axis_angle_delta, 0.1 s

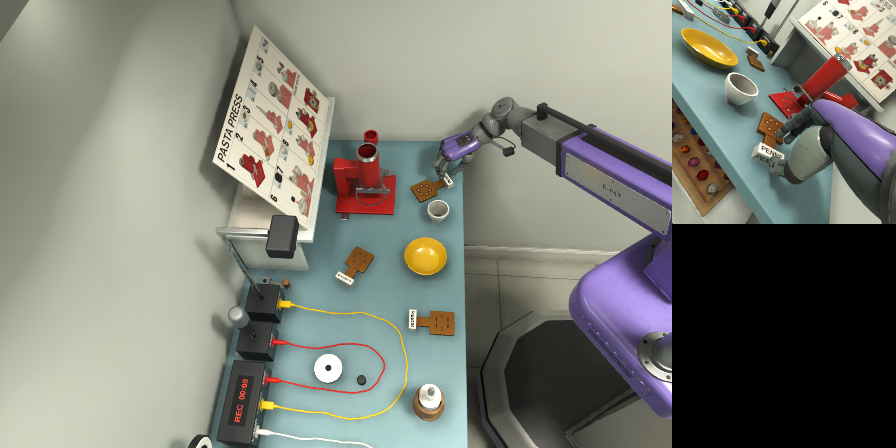R 629 129 826, 7 24 -97, 23 94 25, 28, tips 15 26 122, 24 69 123, 6 69 123, -9 31 78, -19 32 71. Base. Camera -31 706 1992, 50 -16 -85, -48 -87 -12

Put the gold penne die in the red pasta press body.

position: 0.0 0.0 -0.1; rotation: 0.23 0.00 0.97 7.7; gripper: 2.8; thumb: 0.0 -0.1 0.0; index: 0.0 0.0 0.0; middle: 0.0 0.0 0.0; ring: 0.0 0.0 0.0; little: 0.0 0.0 0.1
base: 0.0 0.0 0.0
